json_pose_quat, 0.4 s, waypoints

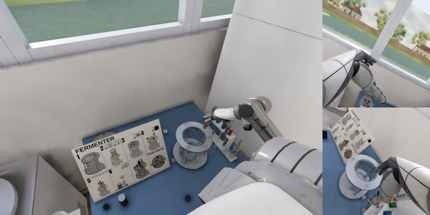R 328 -555 1012, 2 1 -100, 94 35 2, 79, tips 11 4 134, 25 98 135, 7 99 135, -11 44 72. L 528 143 1512, 27 -85 -45, -96 -26 -7, 104, tips 9 10 133, 25 -112 135, 6 -113 135, -11 -113 131. Base. Head -38 44. Camera 117 -51 1624, 57 -44 -70, -61 -79 0
{"right": {"position": [0.328, -0.555, 1.012], "rotation": [0.006, 0.571, 0.821, 0.011], "gripper": 0.079, "thumb": [0.011, 0.004, 0.134], "index": [0.025, 0.098, 0.135], "middle": [0.007, 0.099, 0.135], "ring": [-0.011, 0.044, 0.072]}, "left": {"position": [0.528, 0.143, 1.512], "rotation": [0.295, 0.665, -0.530, 0.435], "gripper": 0.104, "thumb": [0.009, 0.010, 0.133], "index": [0.025, -0.112, 0.135], "middle": [0.006, -0.113, 0.135], "ring": [-0.011, -0.113, 0.131]}, "base": [0.000, 0.000, 0.000], "head": [-0.662, 0.767]}

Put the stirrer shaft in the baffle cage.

{"right": {"position": [0.255, -0.624, 1.008], "rotation": [0.003, 0.644, 0.765, 0.004], "gripper": 0.047, "thumb": [0.014, 0.021, 0.134], "index": [0.025, 0.080, 0.135], "middle": [0.007, 0.081, 0.135], "ring": [-0.011, 0.044, 0.071]}, "left": {"position": [0.529, 0.143, 1.512]}}
